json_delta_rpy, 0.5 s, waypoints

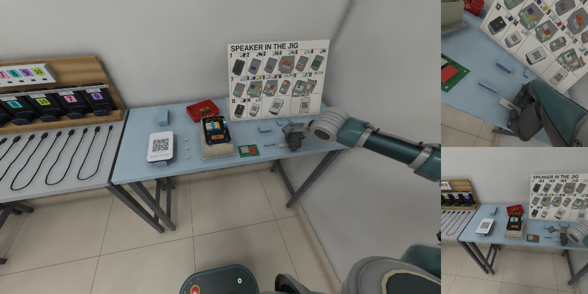R 497 -359 -2, -4 0 -100, 99 -11 -4, 2, tips 17 33 106, 18 58 108, 7 43 68, -10 40 61, -21 40 55. Base. Camera 128 -18 497, 63 -11 -77, -18 -98 0

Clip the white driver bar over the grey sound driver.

{"arm": {"position": {"x": 0.0, "y": 1.3, "z": 52.4}, "grip": 0.01, "thumb": {"thumb_x": 0.1, "thumb_y": 4.9, "thumb_z": -2.4}, "index": {"index_x": 1.1, "index_y": -6.9, "index_z": -3.5}, "middle": {"middle_x": 0.0, "middle_y": 0.0, "middle_z": -3.5}, "ring": {"ring_x": 0.0, "ring_y": 0.5, "ring_z": -3.5}, "little": {"little_x": 0.0, "little_y": 0.0, "little_z": -2.3}}, "base": {"forward": 0.8, "left": -0.1, "turn_left": 0.0}}
